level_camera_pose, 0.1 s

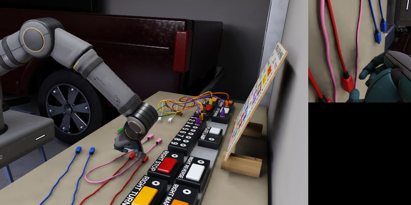R -46 411 788, 36 75 56, -92 17 36, 12, tips 14 22 90, 14 57 91, 6 37 62. Base. Camera 432, 2 29 96, 100 -6 0
R489603447536575556408517536012t500500500i500500500m500500500 B500500500

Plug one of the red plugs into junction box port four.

R489607447536575555408518536012
